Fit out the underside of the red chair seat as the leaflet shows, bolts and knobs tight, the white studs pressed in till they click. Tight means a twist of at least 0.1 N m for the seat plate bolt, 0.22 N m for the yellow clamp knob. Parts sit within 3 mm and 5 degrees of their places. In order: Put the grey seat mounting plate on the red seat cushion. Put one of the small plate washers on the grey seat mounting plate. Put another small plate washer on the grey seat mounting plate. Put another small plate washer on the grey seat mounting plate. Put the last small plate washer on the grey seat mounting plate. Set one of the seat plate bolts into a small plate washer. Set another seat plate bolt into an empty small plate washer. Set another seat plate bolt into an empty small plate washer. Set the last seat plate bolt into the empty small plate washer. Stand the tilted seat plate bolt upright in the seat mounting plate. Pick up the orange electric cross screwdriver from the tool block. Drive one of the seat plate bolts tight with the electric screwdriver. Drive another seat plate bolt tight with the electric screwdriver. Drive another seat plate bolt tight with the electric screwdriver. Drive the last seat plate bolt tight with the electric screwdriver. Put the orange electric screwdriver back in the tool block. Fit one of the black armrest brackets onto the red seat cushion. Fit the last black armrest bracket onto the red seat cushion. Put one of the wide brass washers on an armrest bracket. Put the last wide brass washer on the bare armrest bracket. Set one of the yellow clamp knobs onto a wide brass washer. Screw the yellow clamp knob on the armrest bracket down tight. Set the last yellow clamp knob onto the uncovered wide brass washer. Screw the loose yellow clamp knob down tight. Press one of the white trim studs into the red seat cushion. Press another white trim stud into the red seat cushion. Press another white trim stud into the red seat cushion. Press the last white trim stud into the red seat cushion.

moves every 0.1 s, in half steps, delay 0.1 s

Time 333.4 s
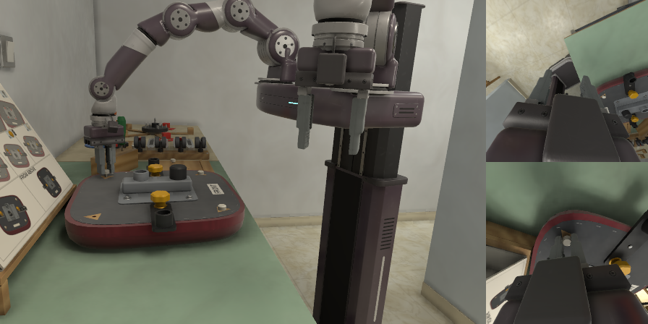C514 R404573497499600500570501571017e454467512 L529524372500600499407500537058e546411411

R501508502
hold
R501500502
R501504502
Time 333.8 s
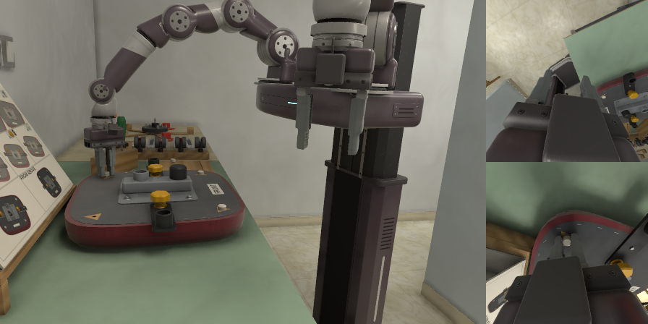C514 R404574497499600500570501571017e453468512 L528524372500600499407500537058e546411411

R501508502
R501506502
R501504502
hold
hold
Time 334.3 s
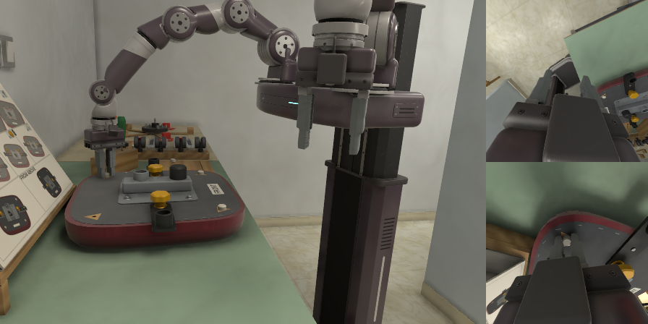C514 R404575497499600500570501571017e453469512 L529524372500600499407500537058e546411410

R501508502
R502512503
R502516503
R502520503
hold
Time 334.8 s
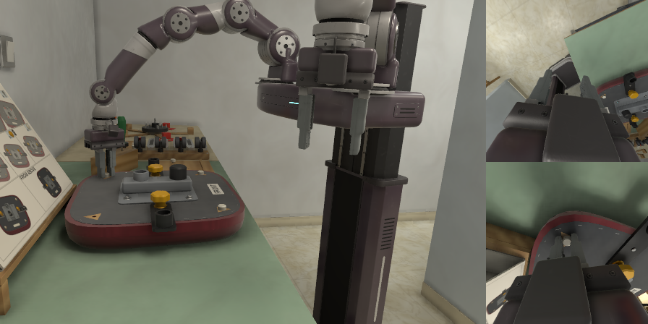C514 R404575497499600500570501571017e453469512 L529524372500600499407500537058e546411410

R500520503
hold
hold
R500510503
R500502503
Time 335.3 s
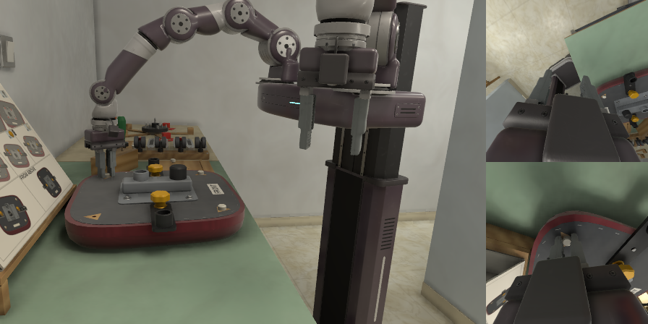C514 R404575497499600500570501571017e453469512 L529524372500600499407500537058e546411410

R500500503
R500498503500498500500
hold
hold
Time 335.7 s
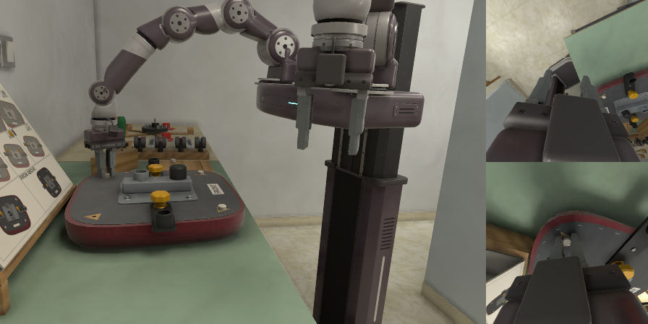C514 R404575497499600500570501571017e453469512 L528524372500600499407500537058e546411411

hold
R500496503
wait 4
R501498502
hold
hold
hold
R501498502500500500511
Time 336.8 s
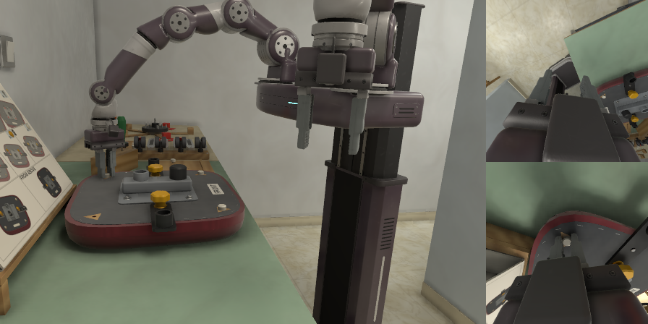C514 R404575497499600500570501572017e453469512 L528524372500600499407500537058e546411411

R501496502
hold
hold
R502492506
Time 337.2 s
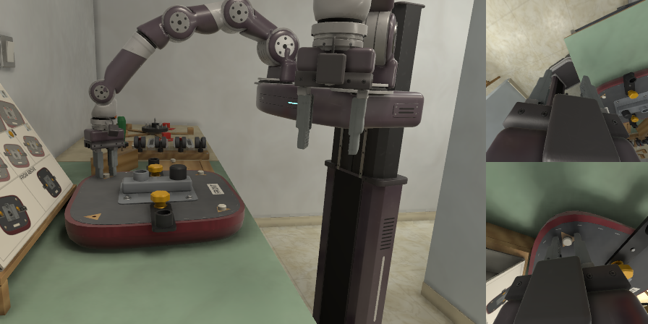C514 R404575497499600500570501572028e453468512 L528524372500600499407500537058e546411411

R504476512
R508464527500502500500
R517468558
R526480589
